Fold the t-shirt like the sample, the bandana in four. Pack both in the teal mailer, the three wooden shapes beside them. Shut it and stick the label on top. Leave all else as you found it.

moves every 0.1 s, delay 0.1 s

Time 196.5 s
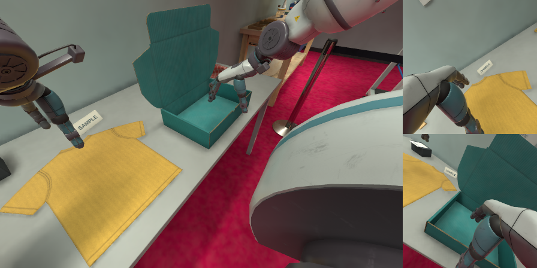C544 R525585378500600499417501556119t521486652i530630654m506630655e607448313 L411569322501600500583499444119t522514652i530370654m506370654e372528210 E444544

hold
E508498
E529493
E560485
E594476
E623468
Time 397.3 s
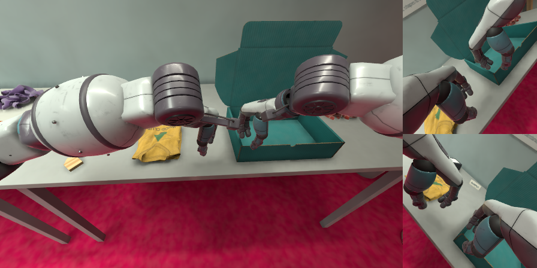C542 R538587340501600499464501593034t522531653i530585655m505585654e659530275 L504588334500600499472499404034t521469653i530415655m506415655e386562302 E495542

B500460500
B500460501
B500459501
B500459500
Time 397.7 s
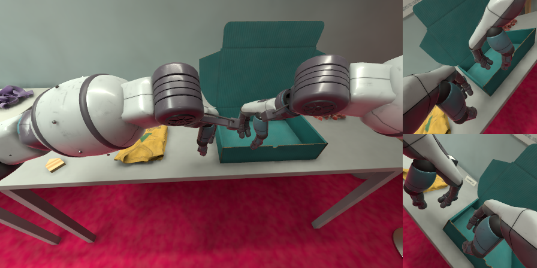C542 R538588340501600499464501593034t522531653i530585655m505585654e659530275 L503588334500600499472499404034t521469653i530415655m506415655e386562302 E495542

B500458500
B500458500
B500457500
B500457500
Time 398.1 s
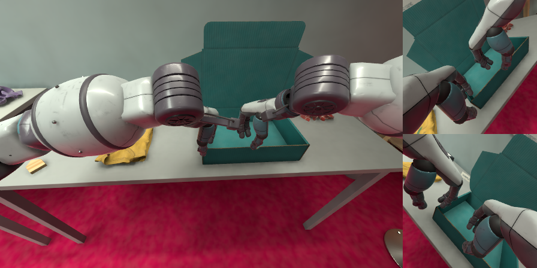C542 R538587340501600499464501593034t522531653i530585655m505585654e659530275 L504588334500600499472499404034t521469653i530415655m506415655e386562302 E495542

B500457500
B500457500
B500456500
B500456501
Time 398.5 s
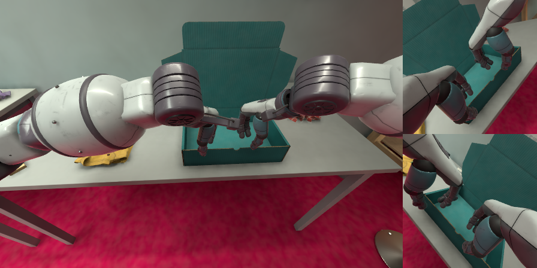C542 R538587340501600499464501593034t522531653i530585655m505585654e659530275 L504588334500600499472499404034t521469653i530415655m506415655e386562302 E495542

B500456501
B500457500
B500457500
B500457500
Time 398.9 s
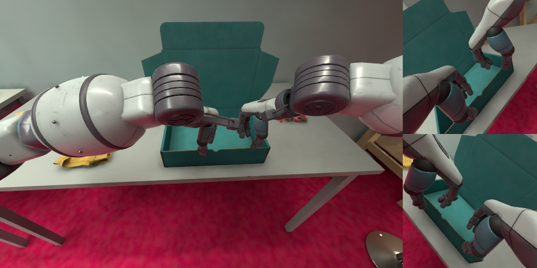C542 R538588340501600499464501593034t522531653i530585655m505585654e659530275 L504588334500600499472499404034t521469653i530415655m506415655e386562302 E495542

B500457500
B500457500
B500457500
B500458500
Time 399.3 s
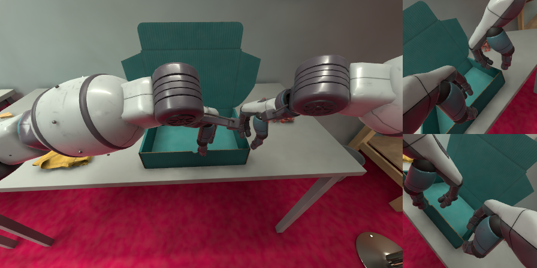C542 R538588340501600499464501593034t522531653i530585655m505585654e659530275 L504588334500600499472499404034t521469653i530415655m506415655e386562302 E495542

B500458500
B500459500
B500459501
B500460500
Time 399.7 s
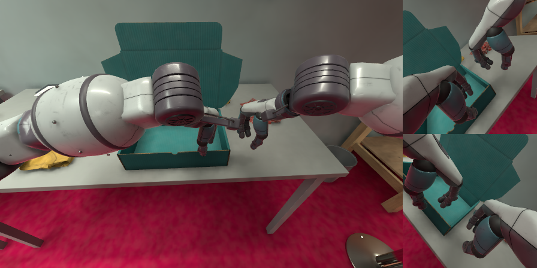C542 R538588340501600499464501593034t522531653i530585655m505585654e659530276 L504588334500600499472499404034t521469653i530415655m506415655e386562302 E495542

B500460500
B500461500
B500462501
B500463500
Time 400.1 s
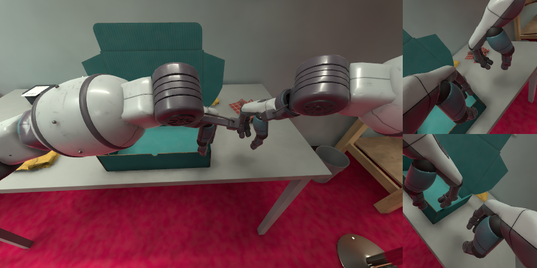C542 R538588340501600499464501593034t522531653i530585655m505585654e658530275 L503588334500600499472499404034t521469653i530415655m506415655e385562302 E495542

B500464500
B500464500
B500465500
B500466500
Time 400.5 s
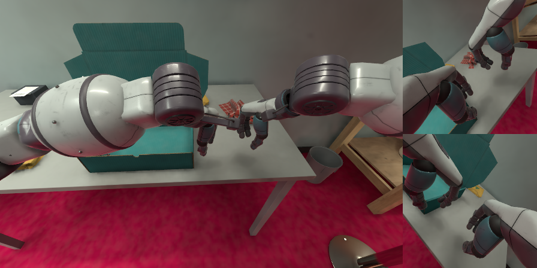C542 R538587340501600499464501593034t522531653i530585655m505585654e658530275 L504588334500600499472499404034t521469653i530415655m506415655e385562302 E495542

B500467500
B500468500
B500469500
B500471500
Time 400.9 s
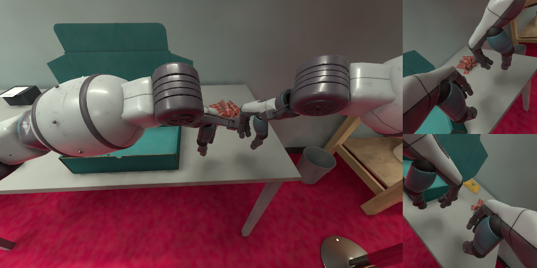C542 R538588340501600499464501593034t522531653i530585655m505585654e658530275 L504588334500600499472499404034t521469653i530415655m506415655e385562302 E495542

B500472501
B500473500
B500474500
B500475500
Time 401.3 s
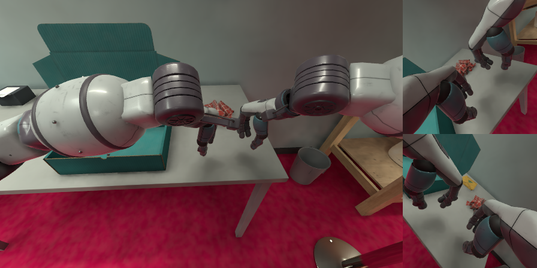C542 R538587340501600499464501593034t522531653i530585655m505585654e658530275 L504588334500600499472499404034t521469653i530415655m506415655e385562302 E495542

B500476500
B500477500
B500479500
B500481500
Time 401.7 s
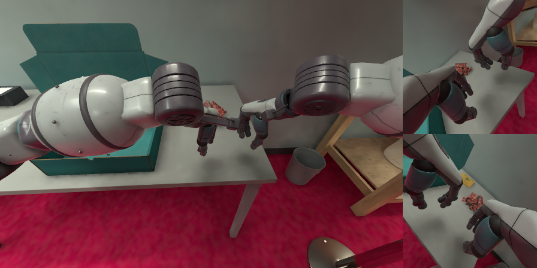C542 R538588340501600499464501593034t522531653i530585655m505585654e657530275 L503588334500600499472499404034t521469653i530415655m506415655e384562302 E495542

B500482500
B500483500
B500485501
B500486500
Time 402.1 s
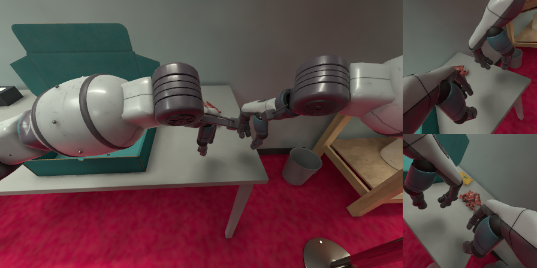C542 R538588340501600499464501593034t522531653i530585655m505585654e657530275 L504588334500600499472499404034t521469653i530415655m506415655e384562302 E495542

B500488500
B501489500
B500491500
B500492500
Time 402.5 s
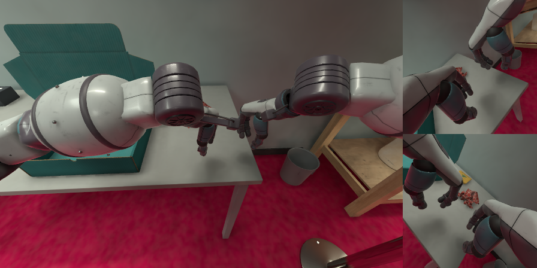C542 R538587340501600499464501593034t522531653i530585655m505585654e657530275 L504588334500600499472499404034t521469653i530415655m506415655e384562302 E495542

B500494500
B500495500
hold
B500498500
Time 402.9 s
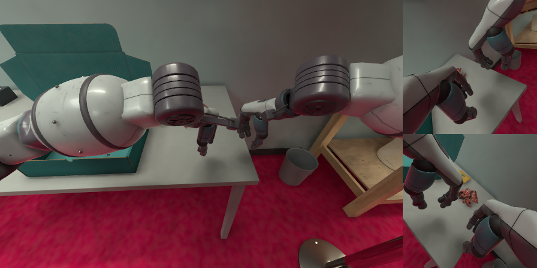C542 R538588340501600499464501593034t522531653i530585655m505585654e657530275 L504588334500600499472499404034t521469653i530415655m506415655e384562302 E495542

hold
hold
R500500502 L499500501
R500500510500499500500 L494499504
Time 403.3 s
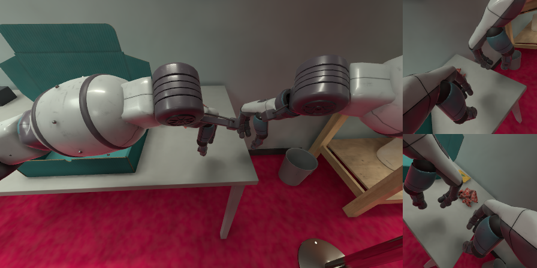C542 R538588340501600499464501593034t522531653i530585655m505585654e656530275 L503588334500600499472499404034t521469653i530415655m506415655e383562302 E495542

R500501520t500499500m500501500 L487497509t500501500m500499500
R500501532500498500500 L480496515
R499501540500497500500i500501500 L474495518
R499501544500497500500e490496516 L472495519500499500500i500499500
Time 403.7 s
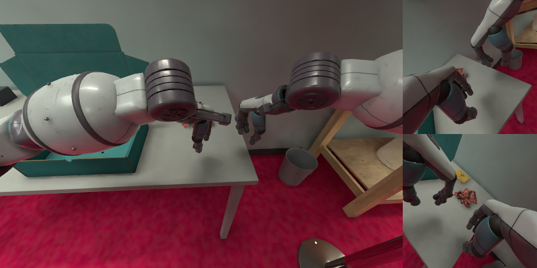C542 R538588350501600499462501592035t521530653i530585655m505586654e654530280 L497587338500600499472499404035t521470653i530415655m506414655e377561298 E495542

R500501544501497501500t500499500m500501500 L471495520t501501500m500499500
R500501544501497501500 L472495520
R500502543501497500500t500499500i500501500 L473495519t500501500i500499500e481494485
R500501544501497500500 L472495520t500501500e482493485
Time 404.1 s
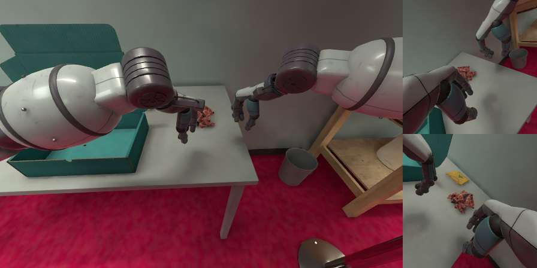C542 R537589368500600499457501590036t521529653i530586655m505587655e648530287 L486585346500600499473499404037t521470653i530414655m506413655e369559291 E495542

R500501544501497500500t500499500i500501500m500501500 L472494520t500501500i500499500m500499500e482495485
R500501544501497501500 L472494520501499500500i500499500e484496486
R500501544501497501500t500499500i500501500 L472494520t500501500i500499500e486496487
R500501544501497500500 L472494520e487495487
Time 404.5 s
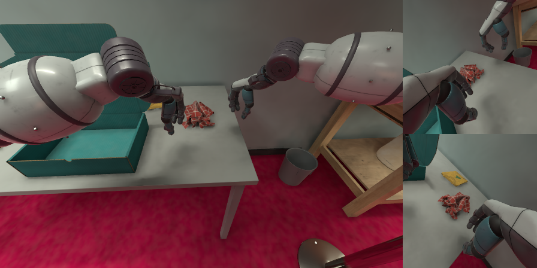C542 R537589386500600499453501588038t521529653i530587655m505587655e642530295 L474583355500600500474500404038t521471653i530413655m506412655e363557286 E495542

R500501542501498500500 L473495519
R499502534501498500500 L478496515
R500501524e489499510 L485497510
R501500512 L493498505
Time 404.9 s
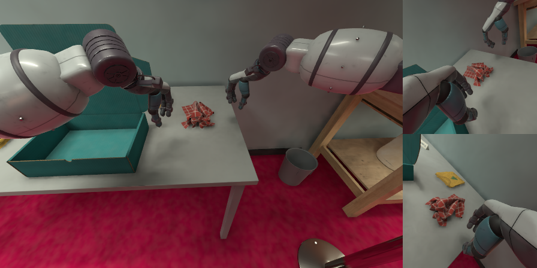C542 R537590402500600499450501587039t521529653i530588655m505588655e635531302 L464581362500600499474499404039t521472653i530412655m506412655e359556282 E495542

hold
hold
R500500500 L500500500
hold
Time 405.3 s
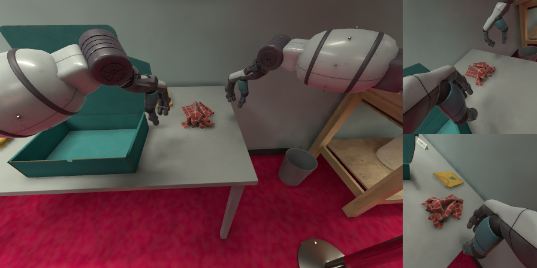C542 R537590404500600500450500587039t521528653i530588655m505588655e634531302 L463581363500600500474500404039t521472653i530412655m506412655e359556282 E495542

hold
hold
hold
R499500500
hold
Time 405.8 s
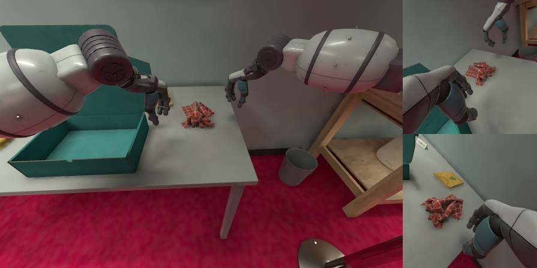C542 R537590404500600500450500587039t521528653i530588655m505588655e634531302 L463582363500600500474500403039t521472653i530412655m506412655e359556281 E495542

hold
hold
L500500499
L500500498 B502500500
L500500495 B505500500
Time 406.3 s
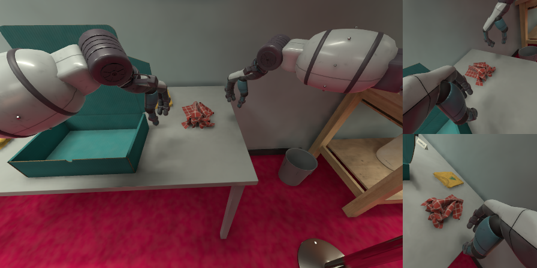C542 R537590405500600500450500587039t521528653i530588655m505588655e634531303 L463582363500600500474500403039t521472653i530412655m506412655e359556281 E495542

L501500494 B507500500
L501501492 B509500500
L501501490 B511500500
L501500487 B513500500
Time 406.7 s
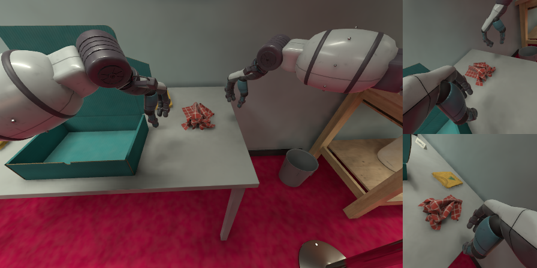C542 R537590404500600500450500587039t521528653i530588655m505588655e634531303 L463581359500600500474500403039t521472653i530412655m506412655e358556280 E495542

L501500486 B514500500
L501500486 B515500500
L502501485 B516500500
L502501484 B516500500
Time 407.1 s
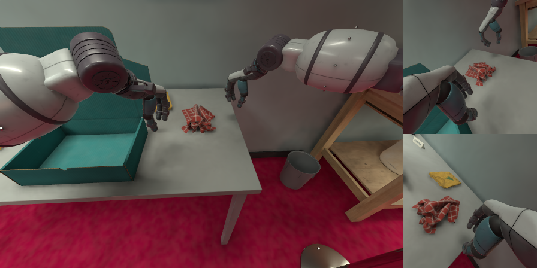C542 R537590404500600500450500587039t521528653i530588655m505588655e634531303 L464581353500600500474500403039t521472653i530412655m506412655e356556278 E495542

L502500484 B516500501
L501500484 B516500501
L501500485 B516500500
L501500486e495497496 B514500500
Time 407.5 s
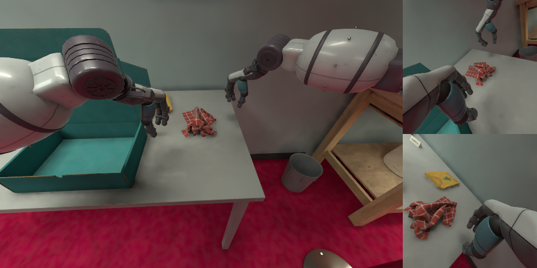C542 R537590404500600500450500587039t521528653i530588655m505588655e634531303 L464582346500600500474500403039t521472653i530412655m506412655e355557276 E495542

L502500488e495496497 B513500500
L501499489 B511500500
L501499490 B509500500
L500500493 B507500500
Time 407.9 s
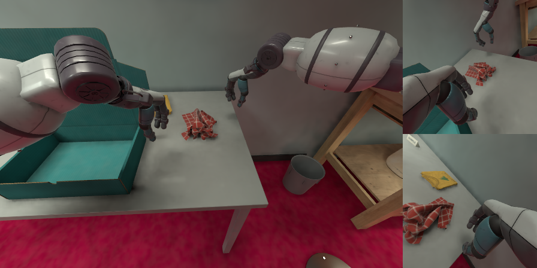C542 R537589404500600500450500587039t521528653i530588655m505588655e634530302 L465581342500600500474500403039t521472653i530412655m506412655e354555274 E495542

L500500495 B505500500
hold
hold
hold
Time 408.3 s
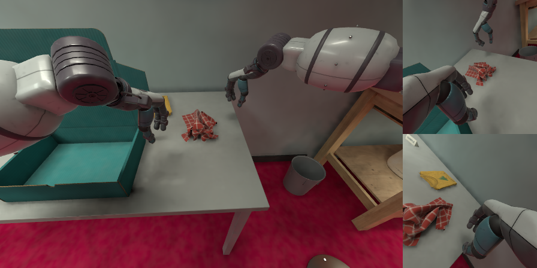C542 R537590404500600500450500587039t521528653i530588655m505588655e634530302 L465581340500600500474500403039t521472653i530412655m506412655e353555274 E495542

hold
hold
hold
R490500503500497500500
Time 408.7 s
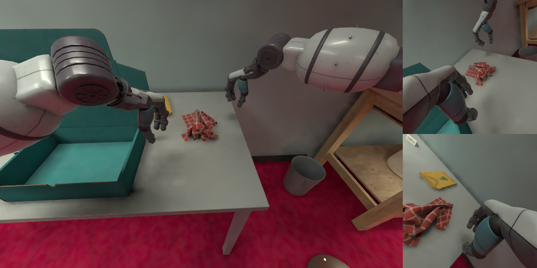C542 R537589404500600500450500587039t521528653i530588655m505588655e634530302 L465581340500600500474500403039t521472653i530412655m506412655e353555274 E495542

R480500505500493500500t500501500i500499500m500499500
R467500508500488500500
R461501510500485500500i500498500m500498500e472502522
R458502511500484500500t500502500e468503524
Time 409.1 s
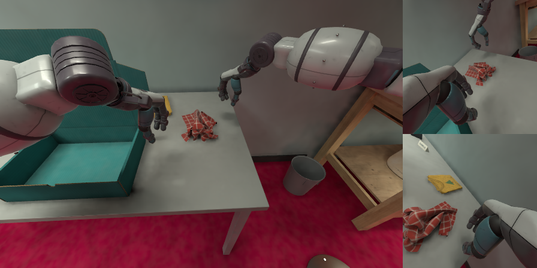C542 R525590407500600500438500578037t521529653i530587655m505587655e626532309 L465581340500600500474500403039t521472653i530412655m506412655e353555274 E495542

R459502510500483500500t500506499i500496499m500498499e468504522
R461503509500483501500t500501500i500499500m500499500
R462500509501483501500t500503500i500497500m500498500
R465504507500484500500t500499501i500501501m500500501
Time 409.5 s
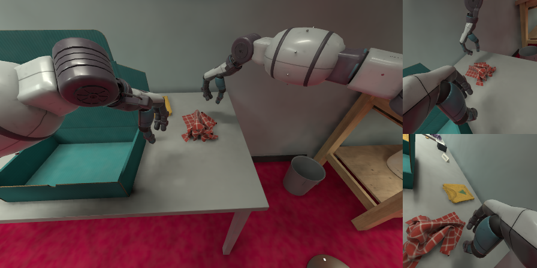C542 R509591411500600500421500561032t521532653i530585654m505585654e613535318 L465581341500600500474500403039t521472653i530412655m506412655e353555274 E495542

R466503506500484500500t500501500i500499500m500499500
R468504506500483501500t500506499i500496499m500497499
R470505505500483501500t500501500i500499500m500499500e467509515
R472509504500483500500t500499500
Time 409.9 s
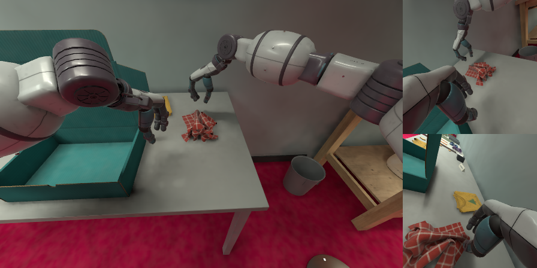C542 R495593414500600500408500540026t521536653i530582654m505583654e599539325 L465581340500600500474500403039t521472653i530412655m506412655e353555274 E495542

R473513504500484500500
R475518503500484500500
R478521503500484500500
R484519502500487500500
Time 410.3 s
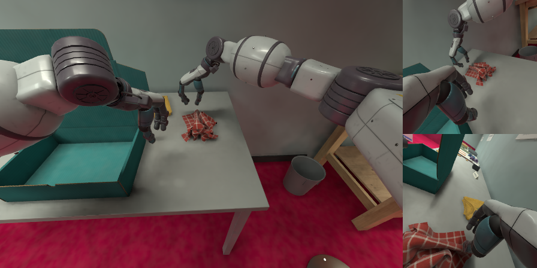C542 R485599415500600500402500518030t521533653i530583655m505583655e585545329 L465581340500600500474500403039t521472653i530412655m506412655e353555274 E495542

R489514501500491500500
R495507500501495500500
R498502499
hold
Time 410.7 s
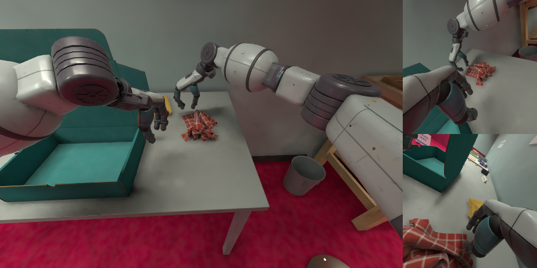C542 R482603415500600500400500509030t521533653i530583655m505583655e580548330 L465581340500600500474500403039t521472653i530412655m506412655e353555274 E495542

hold
R500504501500498500500
R500509501500496500500i500499500m500499500
R501514500499493500500e491506501
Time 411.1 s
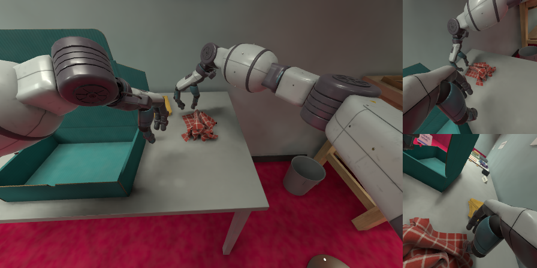C542 R482604415500600500400500506030t521533653i530583655m505583655e579549330 L465581340500600500474500403039t521472653i530412655m506412655e353555274 E495542

R501516500500491501500t500501500e490506502
R501517500500491501500e489509501
R501517500500491500500
R500514500500492500500
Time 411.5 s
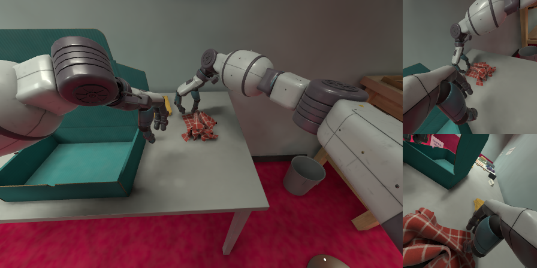C542 R482611415499600500400499493028t521534653i530582655m505582655e574553331 L465581340500600500474500403039t521472653i530412655m506412655e353555274 E495542

R500510500500495500500
R500505500
R500501500500499500500
hold
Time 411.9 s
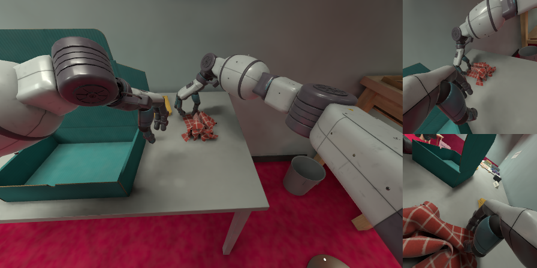C542 R482614415499600500401499488028t521534653i530582655m505582655e572555331 L465581340500600500474500403039t521472653i530412655m506412655e353555274 E495542

hold
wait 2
R501501500
R500503500
R500504500
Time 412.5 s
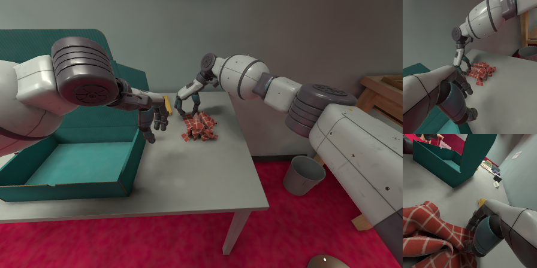C542 R483614415499600500401499488028t521534653i530582655m505582655e572555331 L465581340500600500474500403039t521472653i530412655m506412655e353555274 E495542

R500504500
R500504500
R500504500
R500504500
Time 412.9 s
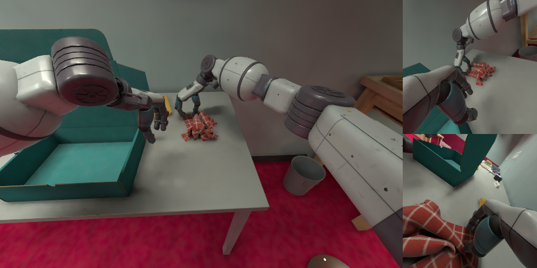C542 R482616415499600500401499488028t521534653i530582655m505582655e571556331 L465581340500600500474500403039t521472653i530412655m506412655e353555274 E495542

R500504500
R500505500
R500505500
R500505500
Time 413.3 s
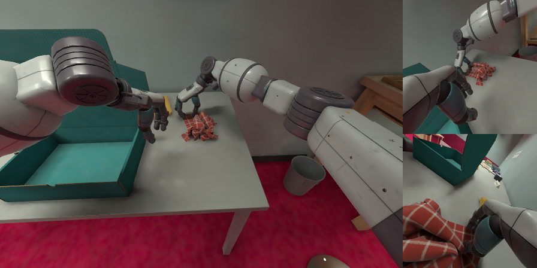C542 R482617415499600500401499488028t521534653i530582655m505582655e571556331 L465581340500600500474500403039t521472653i530412655m506412655e353555274 E495542

R500505500
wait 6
Rt500499501
hold
hold
R500505500500500499500
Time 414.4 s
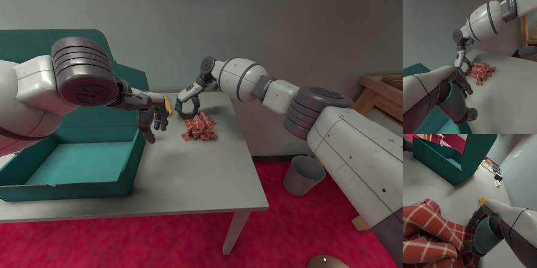C542 R482617415499600500401499488028t521534654i530582655m505582655e571556331 L465581340500600500474500403039t521472653i530412655m506412655e353555275 E495542

R500505500500500498500t501499500
hold
hold
hold
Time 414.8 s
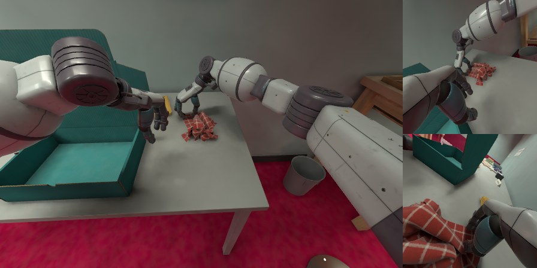C542 R482617415501600500401501488028t521533653i530582655m505582654e570556331 L465581340500600500474500403039t521472653i530412655m506412655e353555275 E495542

hold
Rm501501500
Rt501500500
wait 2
R501504500500500499500
R501505500500500498500
hold
Rm499500500
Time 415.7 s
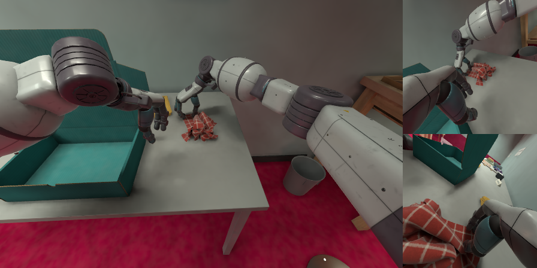C542 R482617415502600500401502488028t522533653i530582655m506583654e570556331 L465581340500600500474500403039t521472653i530412655m506412655e353555275 E495542

R501505501i500501500
Rt499500500
R501504500500500498500
hold
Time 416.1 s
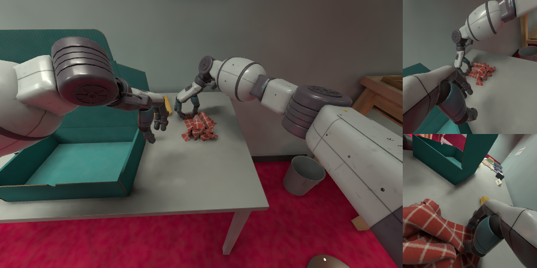C542 R482617415502600500401502488029t521533653i530583654m505582654e570555331 L465581340500600500474500403039t521472653i530412655m506412655e353555275 E495542

hold
Rm500500501
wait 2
R501505501500500500500m501501501
R501505501500500501500i500500501
hold
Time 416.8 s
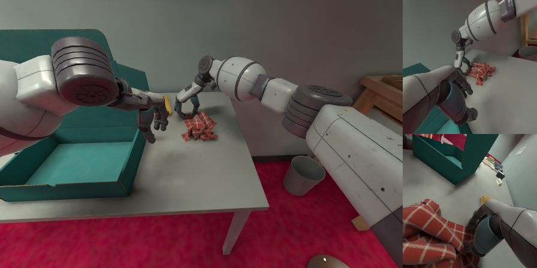C542 R482617415502600501401502488028t521533653i530582654m506582654e570556331 L465581340500600500474500403039t521472653i530412655m506412655e353555275 E495542

R501504500
hold
R501505500
Rm499501500
Ri500501500
Rm499502500
hold
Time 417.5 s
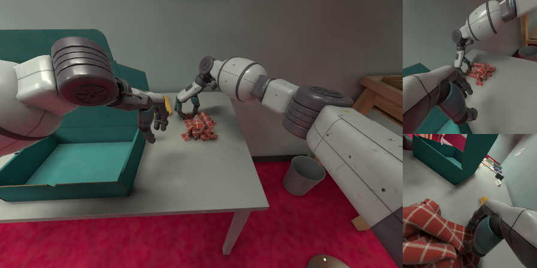C542 R482617415501600500401501488029t521533653i530582655m505583654e570556331 L465581340500600500474500403039t521472653i530412655m506412655e353555275 E495542

Ri500501500
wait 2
Rt500501500
R501505501499501499500t501507498i500496499m501498499
Rt502515496i500491497m501495498
Rt502523493i500484496m501492498
Rt502522493i500485496m500493498
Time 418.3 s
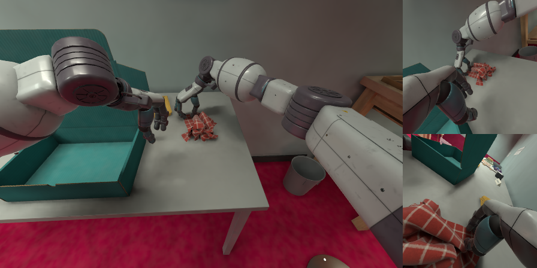C542 R482618415502600500401502489009t523547650i530574652m506578652e570556331 L465581340500600500474500403039t521472653i530412655m506412655e353555274 E495542

Ri500490497m500495499
Rt501509497i500493498m500496499
R500503500t501507498m500497500
Rt501505499i499494499
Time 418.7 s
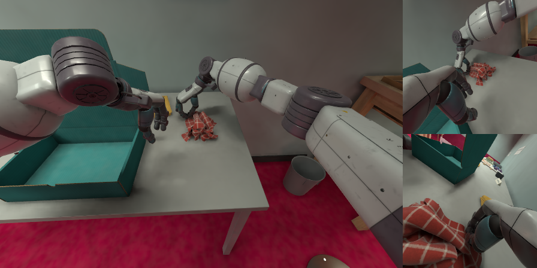C542 R482618415502600500401502489000t522556647i530569651m506572651e570556331 L465581340500600500474500403039t521472653i530412655m506412655e353555275 E495542

R500504499t501502500i499496499m500499501
Rt501499501i500498500m500500501
Rt500496502i500500501m500501502
Ri500501501
R500505500t500497502
